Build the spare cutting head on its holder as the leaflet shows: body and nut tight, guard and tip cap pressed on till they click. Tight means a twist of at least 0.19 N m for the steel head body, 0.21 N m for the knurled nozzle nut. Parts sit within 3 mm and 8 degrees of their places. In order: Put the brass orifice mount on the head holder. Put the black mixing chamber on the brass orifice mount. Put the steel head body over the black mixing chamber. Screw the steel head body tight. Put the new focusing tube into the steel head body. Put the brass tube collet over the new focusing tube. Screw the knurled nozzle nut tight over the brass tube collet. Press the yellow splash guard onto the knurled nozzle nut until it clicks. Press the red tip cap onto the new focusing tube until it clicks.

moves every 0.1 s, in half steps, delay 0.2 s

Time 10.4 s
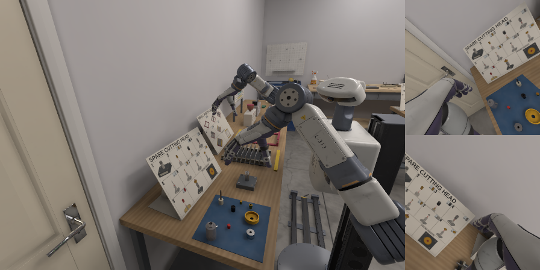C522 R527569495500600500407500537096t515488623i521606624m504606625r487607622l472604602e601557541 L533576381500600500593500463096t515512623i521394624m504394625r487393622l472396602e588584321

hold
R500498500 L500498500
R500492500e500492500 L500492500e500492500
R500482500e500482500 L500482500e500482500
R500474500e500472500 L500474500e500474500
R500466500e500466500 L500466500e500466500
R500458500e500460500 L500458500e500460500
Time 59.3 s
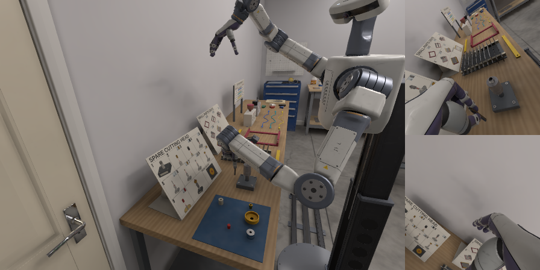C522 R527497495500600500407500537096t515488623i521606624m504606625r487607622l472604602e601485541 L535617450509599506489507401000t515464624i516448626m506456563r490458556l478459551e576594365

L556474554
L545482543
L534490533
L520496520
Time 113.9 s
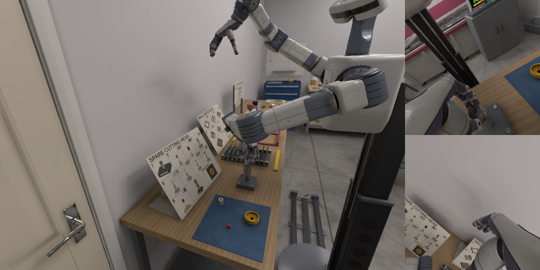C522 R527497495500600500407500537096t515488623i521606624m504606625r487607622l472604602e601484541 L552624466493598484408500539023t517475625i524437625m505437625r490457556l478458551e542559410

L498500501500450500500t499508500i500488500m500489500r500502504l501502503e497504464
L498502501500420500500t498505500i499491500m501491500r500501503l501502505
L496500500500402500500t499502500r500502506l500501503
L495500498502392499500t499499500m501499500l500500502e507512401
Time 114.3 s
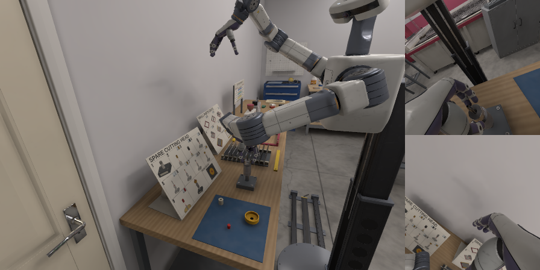C522 R527497495500600500407500537096t515488623i521606624m504606625r487607622l472604602e601484541 L552623466497598482401500515039t516482625i524427626m504428625r490458558l478460553e542560406

L494500496503390501500m501500500r500500504l500500502
L497500497501392502500i500501500r500500502
L498500496500390500500r500500502l500500502e524500391
L499500498502394499500r500500502
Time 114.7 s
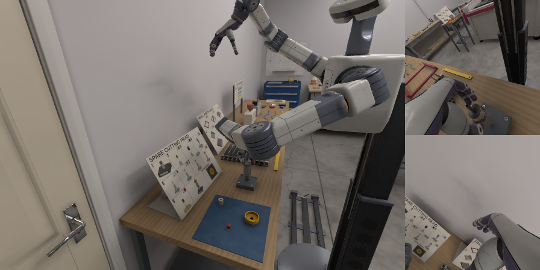C522 R526497495500600500407500537096t515488623i521606624m504606625r487607622l472604602e601484541 L551624466510598485419499441042t515482624i523425625m506425625r490459563l478460556e543562387

L498500496503400501500r500500502l501500502
L500500496503406501500e534506428
L503500497502410499500e549538442
L504500498500410500500l500501501e566572456
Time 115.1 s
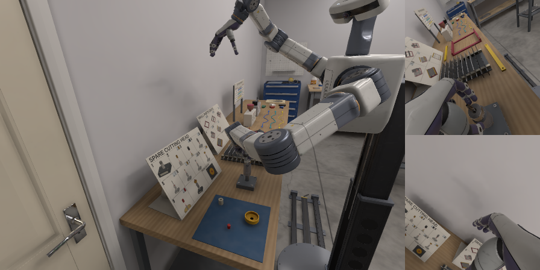C522 R527497495500600500407500537096t515488623i521606624m504606625r487607622l472604602e601485541 L551624465516599496481499402041t515482625i523426625m506425625r490460566l478460559e548562367

L502500499501406502500e582598473
L501500497501400502500e582602492
L500500496501396502500
L498500496499392503500
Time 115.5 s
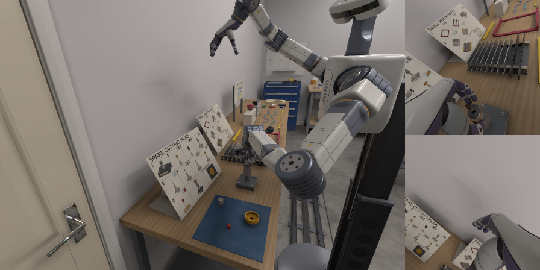C522 R527497495500600500407500537096t515488623i521606624m504606625r487607622l472604602e601484541 L551624465516598507546499411041t515481625i523426625m506425625r490460566l478461560e561574358

L499500498499390503500
L502500499499390503500
L504500500498392501500
L507500501498392501500e549560622
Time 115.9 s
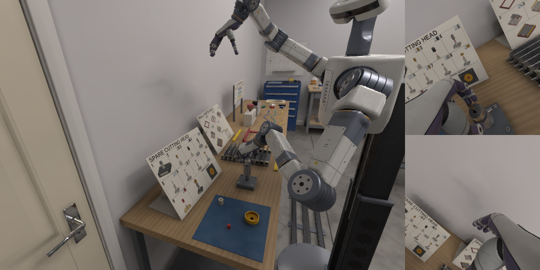C522 R527497495500600500407500537096t515488623i521606624m504606625r487607622l472604602e601485541 L551624465506598517595500470041t515481625i523426625m506425625r490460566l478461560e575593365

L507500501498408501500
L504500500496448502500
L502500499496482500500
hold
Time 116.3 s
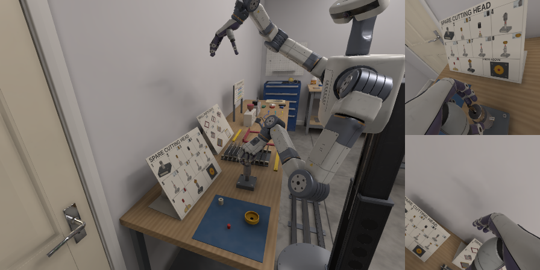C522 R527497495500600500407500537096t515488623i521606624m504606625r487607622l472604602e601484541 L552623465493598517593500538041t515481625i523426625m506425625r490460566l478461560e585606387

L500500500
Lt500495500i500505500m500505500
hold
Lt500495500i500505500m500505500
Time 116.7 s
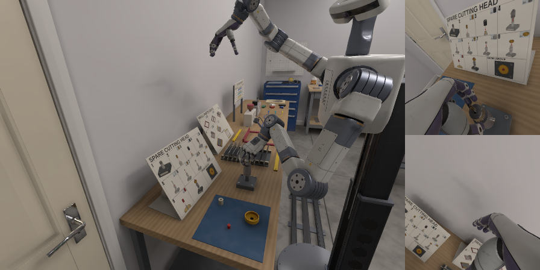C522 R527497495500600500407500537096t515488623i521606624m504606625r487607622l472604602e601484541 L552624465493599516591500541041t515481625i523426625m506425625r490460566l478461560e586607391

Lt500495500i500505500m500505500
Lt500496500i500505500m500505500
Lt500495500i500505500m500505500
Lt499500500i500505500m500505500
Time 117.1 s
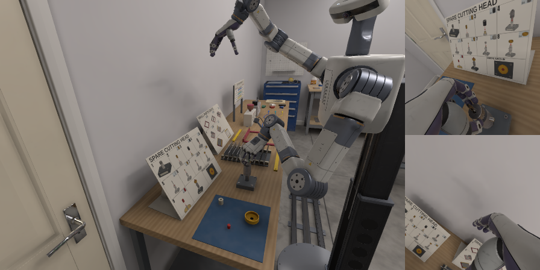C522 R527497495500600500407500537096t515488623i521606624m504606625r487607622l472604602e601484541 L552624465493599515591500541028t515475625i523433625m506432625r490460566l478461560e586607391

Li500500499m500505500
Lt500488497i499505498m500504498r500500499l501500499
Lt502474492i498511496m500509495r500500497l501500497
Lt503472491i498513497m499510495
Lt502474491r500500497l501500497
L497500499500510500500i499513496r500500497l501499497
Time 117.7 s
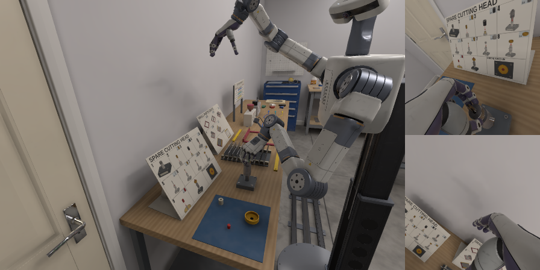C522 R527497495500600500407500537096t515488623i521606624m504606625r487607622l472604602e601484541 L552624465493599515591500541023t515473624i523435625m506436625r490460565l479461559e586607391

L497500499500534500500
L497500499500556500500t502473490i498514495m500511495r500500497l500500498e473476433
L496500500502564499500t502470489i497515495m500513495r500499497l500500498
L496500500502558499500t501467487i497517494m500514494l500500498
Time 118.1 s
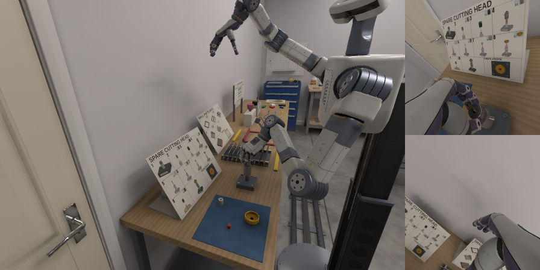C522 R527497495500600500407500537096t515488623i521606624m504606625r487607622l472604602e601484541 L552624465494599516595501531021t516472624i524436625m505437625r490460561l479460555e585606387

L500500500500476500500r500499497l500499498
Lt498466486m501512495
Lr500499498l500499499
hold
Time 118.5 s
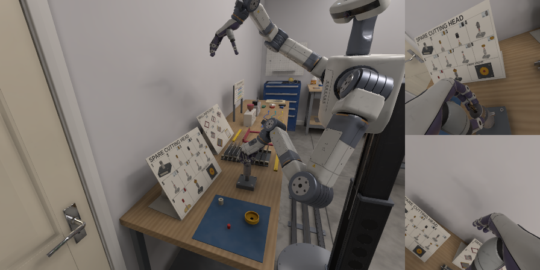C522 R527497494500600500407500537096t515488623i521606624m504606625r487607622l472604602e601484541 L551624465498599517600500508021t518473625i523436625m505438624r490459558l479460553e582603380

hold
L497502499502514499500t502466486i498518494m500515493r500499499l500499499
L498500501502528499500e482482464
L498500501502534499500
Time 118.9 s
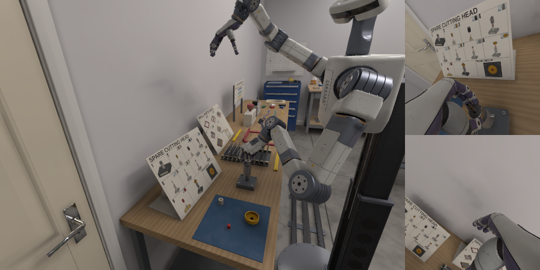C522 R527497495500600500407500537096t515488623i521606624m504606625r487607622l472604602e601484541 L552624465496599516598501519021t516472624i524436625m506437625r490458557l478459552e584605383

L496500502502532499500
L497500503502522499500
Lt499465485i496518493m499513494
hold
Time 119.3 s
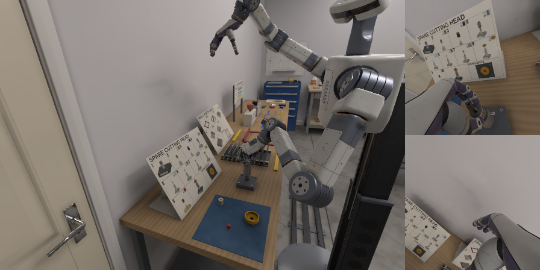C522 R527497495500600500407500537096t515488623i521606624m504606625r487607622l472604602e601484541 L551624464500599517600500498021t518473625i525436626m507438625r490457556l478458551e581601376

hold
L500500504500516500500
L499500503500530500500
L499500503502524499500
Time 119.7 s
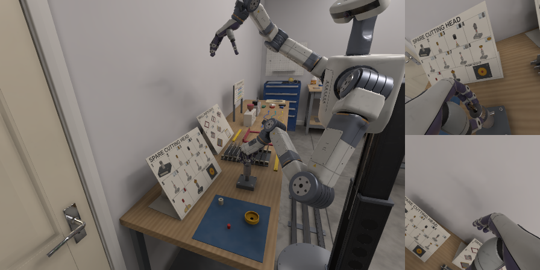C522 R527497495500600500407500537096t515488623i521606624m504606625r487607622l472604602e601484541 L551624464501598517600500495021t517473625i523436625m505438625r490457556l478458551e580600375

L500500504
hold
Lt498466485
L500500504500504500500
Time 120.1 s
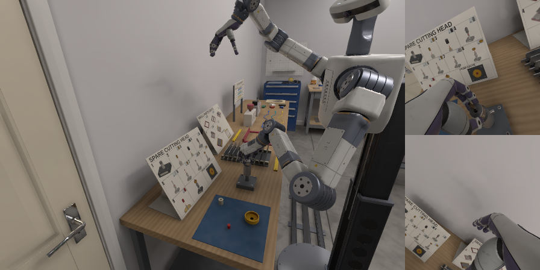C522 R527497495500600500407500537096t515488623i521606624m504606625r487607622l472604602e601484541 L551624464503598517598500481021t518472624i523435625m505438624r490457556l478458551e579598371

L500500504500516500500
L500500504500526500500
L500500504502520499500t497466485
hold
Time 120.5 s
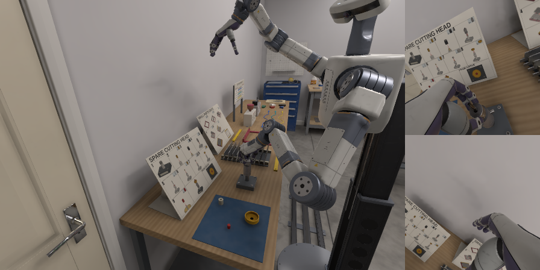C522 R527497495500600500407500537096t515488623i521606624m504606625r487607622l472604602e601484541 L551624464503599517597500477021t518472624i523435625m505438624r490457556l478458551e578597369

hold
hold
Lt497474490i498517495m500510496
Lt497485497i499503500m500514489
